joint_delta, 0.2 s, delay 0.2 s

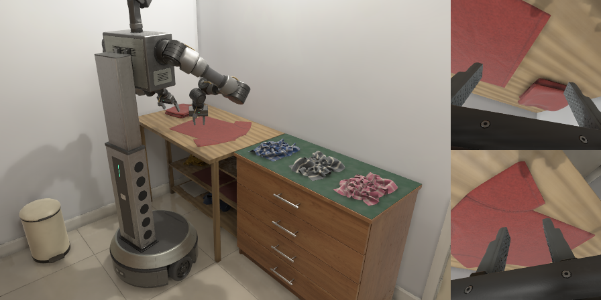R joints 48 37 -89 133 -70 -58 125, 327 -143 932, 29 28 -91, -68 73 0, 45. L joints 11 33 -53 126 -1 -94 70, 413 203 935, 50 11 -86, -20 98 1, 110. Torso joints 906. Base. Camera -1124 -1576 1670, 69 59 -41, 64 -77 -2

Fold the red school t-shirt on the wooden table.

R525475470499512496504500 L505522496500494518523500 T499 B500500500
